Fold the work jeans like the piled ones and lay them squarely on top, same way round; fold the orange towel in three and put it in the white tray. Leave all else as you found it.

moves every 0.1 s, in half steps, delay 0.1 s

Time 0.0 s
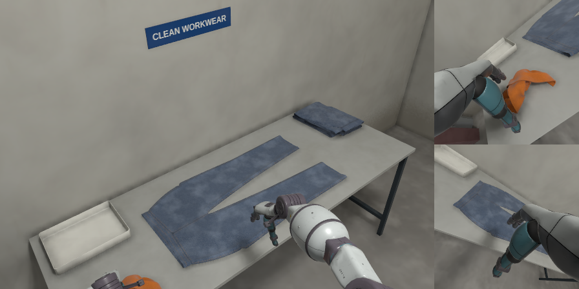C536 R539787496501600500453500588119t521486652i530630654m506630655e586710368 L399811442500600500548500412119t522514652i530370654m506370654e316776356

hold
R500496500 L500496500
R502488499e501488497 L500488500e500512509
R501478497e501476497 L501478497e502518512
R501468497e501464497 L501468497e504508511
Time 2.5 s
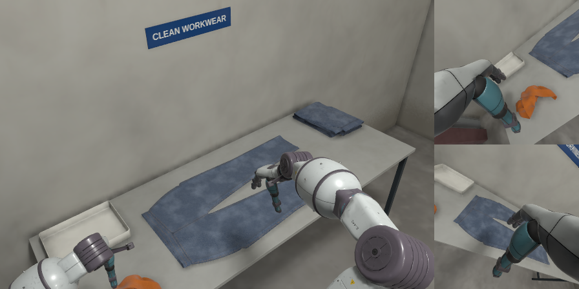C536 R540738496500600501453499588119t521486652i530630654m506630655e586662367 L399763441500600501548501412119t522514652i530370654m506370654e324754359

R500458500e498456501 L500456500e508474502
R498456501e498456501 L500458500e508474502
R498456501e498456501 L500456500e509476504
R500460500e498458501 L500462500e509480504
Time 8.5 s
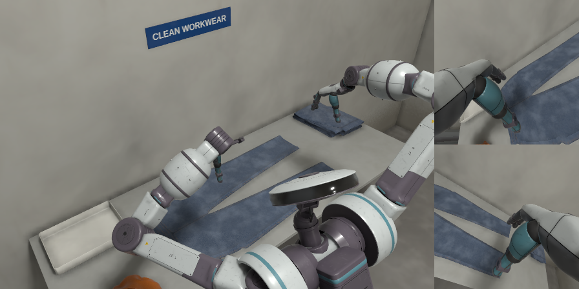C536 R623724615501600500445500583119t521486652i530630654m506630655e680646492 L488749548500600500555500417119t522514652i530370654m506370654e424748461

B513461504
B513461504
B512462503
B512463503
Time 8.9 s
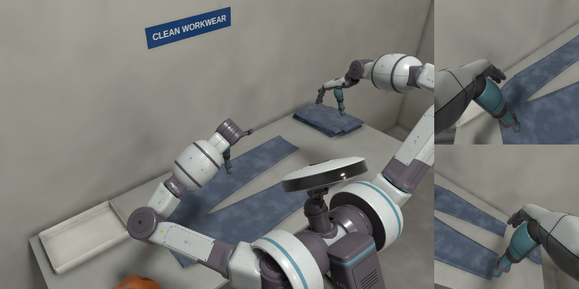C536 R631724629501600500444500583119t521486652i530630654m506630655e690646506 L497749561500600500556500417119t522514652i530370654m506370654e435748473

B511464503
B511465503
B511466503
B511467503
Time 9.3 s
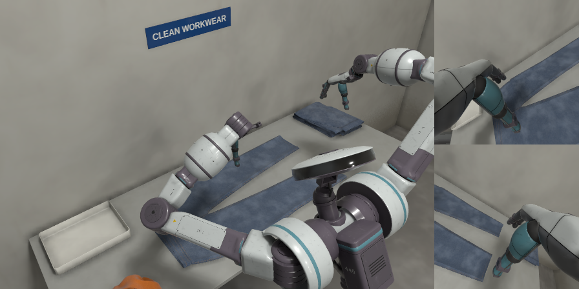C536 R639724642501600500443500582119t521486652i530630654m506630655e699646519 L506749572500600500557500418119t522514652i530370654m506370654e444748484

B510469503
B510470503
B509471503
B509472503
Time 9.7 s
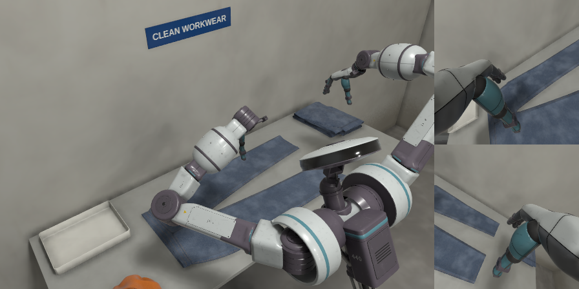C536 R645724651501600500443500582119t521486652i530630654m506630655e705646528 L512749581500600500558500418119t522514652i530370654m506370654e450748491

B508474502
B508475502
B508476502
B507478502
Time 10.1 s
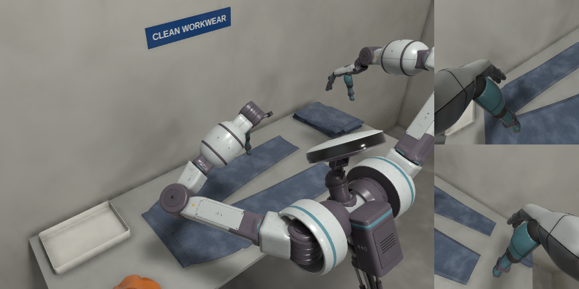C536 R651724662501600500442500581119t521486652i530630654m506630655e713646540 L519749590500600500558500419119t522514652i530370654m506370654e458748501

B506480502
B506481502
B506483502
B505485501
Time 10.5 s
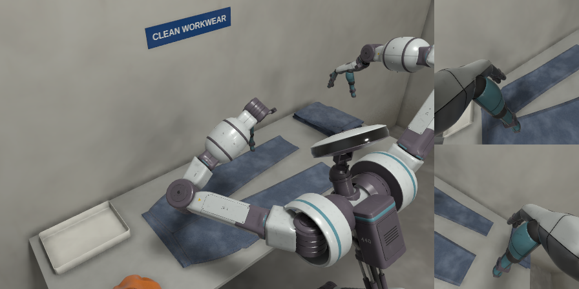C536 R654724668501600500442500581119t521486652i530630654m506630655e716646546 L523749595500600500559500419119t522514652i530370654m506370654e462748506

B504486501
B504487501
B503489501
B503491501
